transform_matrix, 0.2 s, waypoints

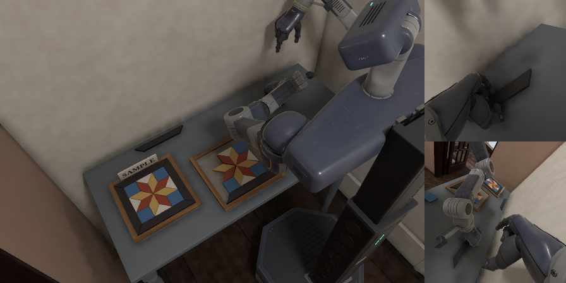R 534 -171 273, 0 0 -100, -4 100 0, 53, tips 15 0 124, 15 93 126, 6 43 74, -10 40 66, -22 39 60. L 513 -128 4, 0 0 -100, -100 0 0, 13, tips 17 -27 106, 18 -67 107, 6 -44 67, -10 -41 60, -21 -40 54. Base. Camera -273 571 1133, 54 -25 -81, -51 -86 -8
right matrix: -0.999 -0.045 0.003 0.534 -0.045 0.999 0.005 -0.171 -0.003 0.005 -1.000 0.273; gripper: 0.053; thumb: 0.015 0.000 0.124; index: 0.015 0.093 0.126; middle: 0.006 0.043 0.074; ring: -0.010 0.040 0.066; little: -0.022 0.039 0.060
left matrix: 0.004 -1.000 -0.004 0.513 -1.000 -0.004 0.001 -0.128 -0.001 0.004 -1.000 0.004; gripper: 0.013; thumb: 0.017 -0.027 0.106; index: 0.018 -0.067 0.107; middle: 0.006 -0.044 0.067; ring: -0.010 -0.041 0.060; little: -0.021 -0.040 0.054
base: 0.000 0.000 0.000

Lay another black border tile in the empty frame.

right matrix: -0.999 -0.045 0.002 0.534 -0.045 0.999 0.004 -0.170 -0.003 0.004 -1.000 0.273; thumb: 0.016 0.000 0.124; middle: 0.006 0.044 0.073; little: -0.021 0.039 0.060
left matrix: 0.001 -1.000 -0.005 0.513 -1.000 -0.001 -0.009 -0.127 0.009 0.005 -1.000 0.016; gripper: 0.000; thumb: 0.018 -0.035 0.104; index: 0.019 -0.059 0.105; middle: 0.006 -0.044 0.064; ring: -0.010 -0.042 0.058; little: -0.021 -0.041 0.052
